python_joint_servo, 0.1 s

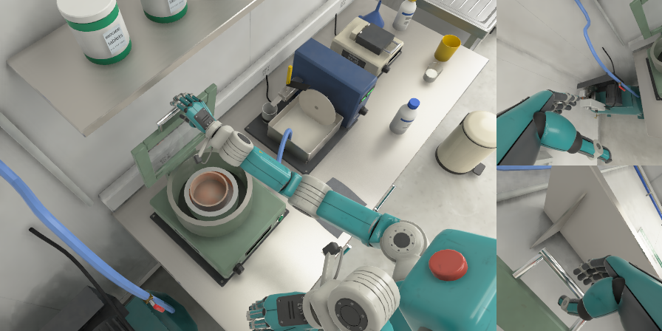R joints 61 39 2 54 -27 -21 41, 480 -483 550, 69 -61 -39, 29 -27 92, 30, tips 10 11 82, 14 51 83, 2 51 83, -8 51 80, -18 52 72. L joints 133 -1 -63 62 81 -116 62, 299 -36 662, 0 0 -100, -100 0 0, 63, tips 10 8 81, 14 -69 82, 3 -70 83, -8 -70 80, -19 -69 68. Torso joints 612. Camera 347 14 1209, -3 -46 -89, -100 5 0
right.servo_j([1.072, 0.680, 0.033, 0.947, -0.473, -0.365, 0.707])
right.gripper.move(0.030)
right.move_thumb(0.010, 0.011, 0.082)
right.move_index(0.014, 0.051, 0.083)
right.move_middle(0.002, 0.051, 0.083)
right.move_ring(-0.008, 0.051, 0.080)
right.move_little(-0.018, 0.052, 0.072)
left.servo_j([2.318, -0.010, -1.107, 1.076, 1.420, -2.019, 1.075])
left.gripper.move(0.063)
left.move_thumb(0.010, 0.008, 0.081)
left.move_index(0.014, -0.069, 0.082)
left.move_middle(0.003, -0.070, 0.083)
left.move_ring(-0.008, -0.070, 0.080)
left.move_little(-0.019, -0.069, 0.068)
torso.move(0.612)

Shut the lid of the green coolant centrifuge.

right.servo_j([1.196, 0.616, 0.122, 0.719, -0.696, -0.200, 0.767])
right.gripper.move(0.031)
right.move_thumb(0.010, 0.010, 0.082)
left.servo_j([2.319, -0.009, -1.106, 1.079, 1.422, -2.021, 1.077])
